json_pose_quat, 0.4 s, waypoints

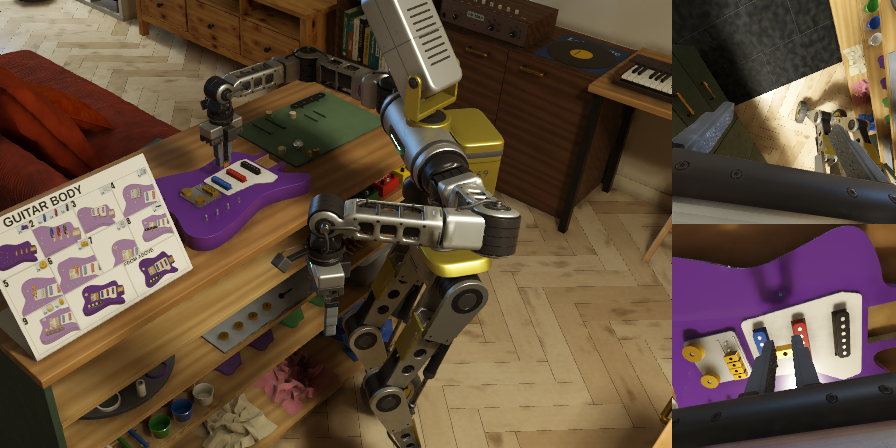R 483 -338 101, -1 0 -100, -82 -58 1, 19. L 379 432 235, 0 0 -100, 0 -100 0, 110. Base. Camera 634 1447 1189, -21 -78 -59, -97 23 4
{"right": {"position": [0.483, -0.338, 0.101], "rotation": [0.003, 0.889, -0.459, -0.004], "gripper": 0.019}, "left": {"position": [0.379, 0.432, 0.235], "rotation": [0.000, -1.000, 0.000, 0.000], "gripper": 0.110}, "base": [0.000, 0.000, 0.000]}

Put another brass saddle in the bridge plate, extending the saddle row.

{"right": {"position": [0.541, -0.293, 0.086], "rotation": [-0.002, 0.891, -0.455, -0.003], "gripper": 0.000}, "left": {"position": [0.379, 0.432, 0.236]}}
